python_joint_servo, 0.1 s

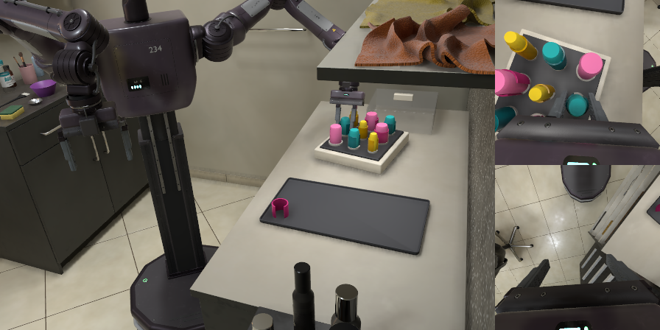R joints 135 17 -129 82 -75 45 146, 539 -133 328, 0 0 -100, 0 100 0, 110. L joints 54 128 -102 94 -36 40 -151, 141 628 86, 31 -24 -92, -60 -80 0, 39. Torso joints 767. Base. Camera 1476 4 780, -85 17 -49, 24 97 -9
right.servo_j([2.364, 0.296, -2.244, 1.432, -1.314, 0.793, 2.548])
right.gripper.move(0.110)
left.servo_j([0.950, 2.242, -1.777, 1.635, -0.632, 0.693, -2.641])
left.gripper.move(0.039)
torso.move(0.767)
base.move(0.000, 0.000, 0.000)

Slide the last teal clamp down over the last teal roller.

left.servo_j([0.954, 2.233, -1.789, 1.629, -0.624, 0.687, -2.640])
left.gripper.move(0.035)
